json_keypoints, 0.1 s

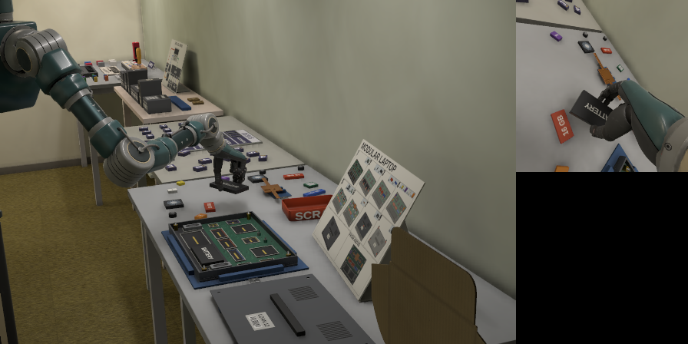R 549 -296 76, 0 0 -100, 100 -2 0, 50, tips 15 13 124, 24 78 125, 6 78 125, -10 42 56, -22 42 51. Base. Camera -901 -1751 704, 71 65 -28, 67 -74 -4
{"arm": {"points": [548.8, -296.8, 196.4, 514.0, -295.8, 76.3, 584.1, -297.2, 76.4], "thumb": [15.0, 12.9, 124.5], "index": [24.2, 78.0, 125.2], "middle": [6.0, 78.0, 125.2], "ring": [-10.5, 42.0, 56.3], "little": [-22.0, 42.1, 51.3]}, "base": [0.0, 0.0, 0.000]}

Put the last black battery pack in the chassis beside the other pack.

{"arm": {"points": [497.7, -323.8, 196.2, 470.3, -322.0, 76.2, 525.4, -324.6, 76.2], "thumb": [15.3, 26.0, 123.1], "index": [23.7, 71.8, 124.4], "middle": [5.8, 72.5, 124.2], "ring": [-10.7, 42.2, 56.2], "little": [-21.6, 42.1, 51.1]}, "base": [0.0, -0.1, 0.000]}
